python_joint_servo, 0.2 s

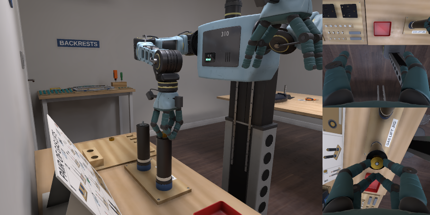R joints 85 -2 -99 79 87 -81 -114, 415 96 195, 0 0 -100, -96 -26 0, 18, tips 18 -16 130, 19 19 130, -19 3 131, -19 -6 130. L joints -38 87 67 126 106 -115 127, 321 372 412, 0 0 -100, 0 -100 0, 112, tips 19 66 131, 19 -66 131, -19 -66 131, -19 66 131. Torso joints 775. Base. Camera 758 632 416, -50 -84 -21, -86 51 0
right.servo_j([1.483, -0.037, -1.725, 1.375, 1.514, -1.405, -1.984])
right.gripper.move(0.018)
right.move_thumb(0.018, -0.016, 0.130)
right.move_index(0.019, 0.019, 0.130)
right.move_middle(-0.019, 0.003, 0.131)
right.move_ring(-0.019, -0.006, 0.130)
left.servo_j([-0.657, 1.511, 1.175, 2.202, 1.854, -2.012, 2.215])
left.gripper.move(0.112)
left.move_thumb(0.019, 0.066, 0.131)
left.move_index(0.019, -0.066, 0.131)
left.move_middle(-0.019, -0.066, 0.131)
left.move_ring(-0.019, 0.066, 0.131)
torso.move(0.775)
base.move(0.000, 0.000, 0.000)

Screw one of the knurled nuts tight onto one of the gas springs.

right.servo_j([1.477, -0.041, -1.717, 1.352, 1.511, -1.412, -1.762])
right.gripper.move(0.004)
right.move_thumb(0.018, 0.015, 0.111)
right.move_index(0.019, -0.028, 0.095)
right.move_middle(-0.019, -0.040, 0.088)
right.move_ring(-0.019, 0.036, 0.091)
